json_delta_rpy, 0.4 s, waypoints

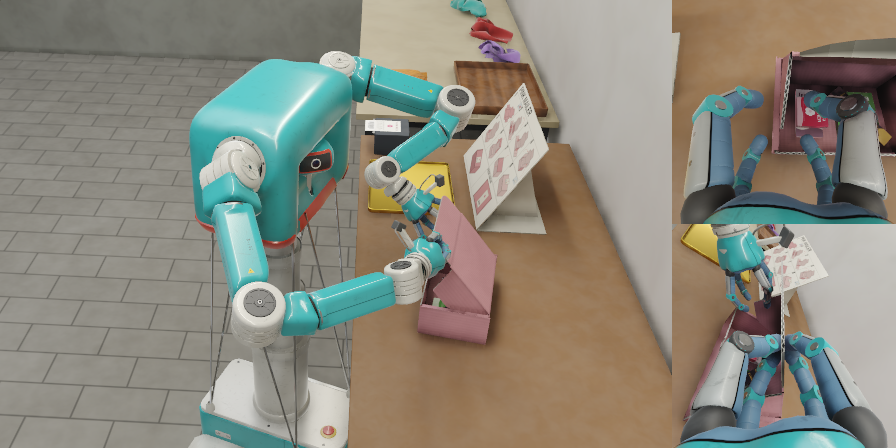R 439 -107 233, 7 98 -20, 100 -7 -2, 0, tips 0 -9 120, 5 0 123, 0 5 123, -9 0 122. L 415 90 136, 78 8 -62, 54 -59 60, 55, tips 0 34 123, 34 0 123, 0 -34 123, -34 0 123. Base. Camera 707 -1413 1174, -30 77 -56, 93 37 2

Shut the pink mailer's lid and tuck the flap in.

{"right": {"position": {"x": -0.1, "y": -0.4, "z": 0.6}, "rotation": {"roll": 0.0, "pitch": -0.1, "yaw": 0.1}, "thumb": {"thumb_x": 0.0, "thumb_y": 21.0, "thumb_z": -16.0}, "index": {"index_x": -38.0, "index_y": 2.0, "index_z": -44.5}, "middle": {"middle_x": 0.0, "middle_y": -38.5, "middle_z": -45.5}, "ring": {"ring_x": 39.0, "ring_y": 2.0, "ring_z": -40.0}}, "left": {"position": {"x": -23.1, "y": 31.2, "z": 26.7}, "rotation": {"roll": 0.1, "pitch": 0.6, "yaw": -0.1}, "thumb": {"thumb_x": 0.0, "thumb_y": -0.2, "thumb_z": -0.6}, "index": {"index_x": -0.2, "index_y": 0.0, "index_z": 0.1}, "middle": {"middle_x": 0.0, "middle_y": -0.4, "middle_z": 0.4}, "ring": {"ring_x": 0.5, "ring_y": 0.0, "ring_z": -0.1}}}
